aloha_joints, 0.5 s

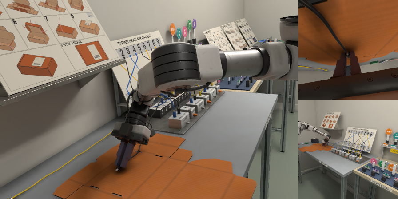R joints -55 98 115 108 117 100 35, 703 204 23, 1 70 -71, -100 0 -1, 11. Torso joints 661. Base. Camera 219 797 458, 50 -81 -30, -86 -50 -9
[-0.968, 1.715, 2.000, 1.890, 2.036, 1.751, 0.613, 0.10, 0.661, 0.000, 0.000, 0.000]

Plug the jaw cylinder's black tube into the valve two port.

[-1.016, 1.846, 1.858, 2.097, 1.715, 1.740, 0.391, 0.00, 0.663, 0.000, 0.000, 0.000]
